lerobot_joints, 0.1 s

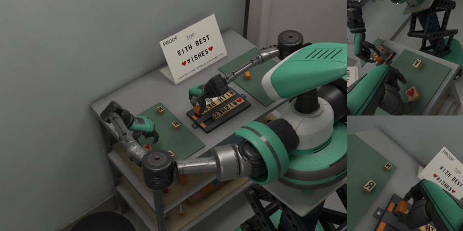R joints 98 11 -93 101 52 -88 92, 476 98 915, -1 0 -100, 100 1 -1, 13, tips 15 27 124, 16 65 125, 7 45 63, -10 42 56, -22 41 51. L joints 105 67 -104 78 131 -90 -104, 468 354 905, 0 -1 -100, 37 93 -1, 29, tips 15 -16 125, 15 -77 126, 6 -43 74, -10 -41 66, -22 -39 59. Torso joints 218. Base. Camera -522 901 2315, 55 -38 -75, -61 -79 -5
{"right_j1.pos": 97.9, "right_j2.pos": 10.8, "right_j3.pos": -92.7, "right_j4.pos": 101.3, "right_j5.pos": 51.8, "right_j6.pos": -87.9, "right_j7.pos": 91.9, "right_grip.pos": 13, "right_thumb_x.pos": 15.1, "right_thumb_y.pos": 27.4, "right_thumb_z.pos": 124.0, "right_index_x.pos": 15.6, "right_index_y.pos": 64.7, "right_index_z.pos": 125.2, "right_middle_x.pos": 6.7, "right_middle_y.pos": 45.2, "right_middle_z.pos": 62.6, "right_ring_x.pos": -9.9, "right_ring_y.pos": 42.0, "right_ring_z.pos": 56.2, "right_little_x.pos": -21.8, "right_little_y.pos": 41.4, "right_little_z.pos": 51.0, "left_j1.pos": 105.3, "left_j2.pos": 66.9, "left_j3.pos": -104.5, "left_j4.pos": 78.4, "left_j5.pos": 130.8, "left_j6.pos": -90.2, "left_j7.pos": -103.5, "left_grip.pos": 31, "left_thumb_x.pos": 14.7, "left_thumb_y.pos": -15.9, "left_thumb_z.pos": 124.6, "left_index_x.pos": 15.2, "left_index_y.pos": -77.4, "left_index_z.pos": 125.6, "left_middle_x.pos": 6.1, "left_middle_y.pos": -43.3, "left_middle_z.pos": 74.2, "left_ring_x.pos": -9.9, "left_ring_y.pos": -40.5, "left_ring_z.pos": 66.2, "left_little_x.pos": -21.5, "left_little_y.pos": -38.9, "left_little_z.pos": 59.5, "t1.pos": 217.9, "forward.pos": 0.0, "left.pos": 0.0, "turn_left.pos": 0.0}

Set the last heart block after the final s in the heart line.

{"right_j1.pos": 97.6, "right_j2.pos": 10.9, "right_j3.pos": -93.0, "right_j4.pos": 100.9, "right_j5.pos": 51.4, "right_j6.pos": -87.7, "right_j7.pos": 92.1, "right_grip.pos": 0, "right_thumb_x.pos": 16.5, "right_thumb_y.pos": 41.1, "right_thumb_z.pos": 120.4, "right_index_x.pos": 17.4, "right_index_y.pos": 51.6, "right_index_z.pos": 121.2, "right_middle_x.pos": 6.7, "right_middle_y.pos": 44.8, "right_middle_z.pos": 63.0, "right_ring_x.pos": -10.4, "right_ring_y.pos": 41.6, "right_ring_z.pos": 56.9, "right_little_x.pos": -21.5, "right_little_y.pos": 41.4, "right_little_z.pos": 50.9, "left_j1.pos": 104.5, "left_j2.pos": 66.9, "left_j3.pos": -104.6, "left_j4.pos": 78.4, "left_j5.pos": 130.6, "left_j6.pos": -89.5, "left_j7.pos": -103.9, "left_grip.pos": 27, "left_thumb_x.pos": 15.7, "left_thumb_y.pos": -19.4, "left_thumb_z.pos": 124.6, "left_index_x.pos": 15.3, "left_index_y.pos": -73.9, "left_index_z.pos": 125.6, "left_middle_x.pos": 6.0, "left_middle_y.pos": -43.2, "left_middle_z.pos": 74.2, "left_ring_x.pos": -9.9, "left_ring_y.pos": -40.5, "left_ring_z.pos": 65.9, "left_little_x.pos": -21.0, "left_little_y.pos": -39.0, "left_little_z.pos": 59.2, "t1.pos": 217.9, "forward.pos": 0.1, "left.pos": 0.1, "turn_left.pos": 0.0}
